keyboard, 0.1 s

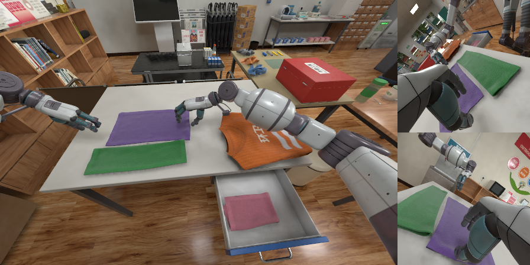R -63 474 493, -38 92 1, -92 -38 5, 52, tips 21 22 153, 29 94 154, 6 94 155. L -514 445 420, 12 97 21, -99 10 10, 52, tips 21 -22 153, 30 -95 155, 6 -94 154. Base. Head -6 49. Camera 1349, 0 75 66, 100 0 0

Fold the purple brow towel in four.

R> d1 r2 w1 e1 L> d1 r2 w3 k2 q3
